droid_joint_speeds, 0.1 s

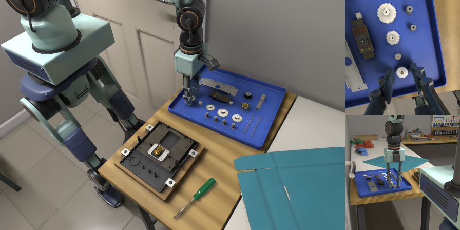R joints -23 39 -1 118 1 22 20, 420 157 33, 1 0 -100, 2 -100 0, 36. Torso joints 388. Base. Camera 701 -335 585, -39 52 -75, 84 54 -6

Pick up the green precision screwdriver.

[0.01, -0.18, 0.00, 0.03, 0.00, 0.15, -0.01, 0.74, 0.000, 0.000, 0.000, 0.00]
